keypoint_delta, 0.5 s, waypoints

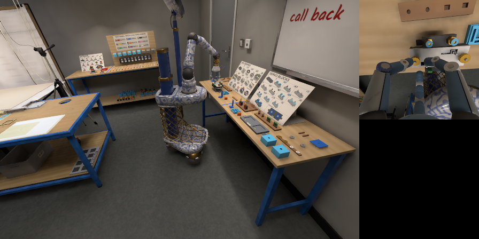R 359 561 1708, 0 100 1, -43 1 -90, 28, tips 0 -23 146, 20 9 146, -18 12 146. Base. Camera 1392, -5 53 85, 100 9 0

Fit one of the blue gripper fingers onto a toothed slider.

R507487431455500504545500498t500500501i500502501m499499501 B499500500
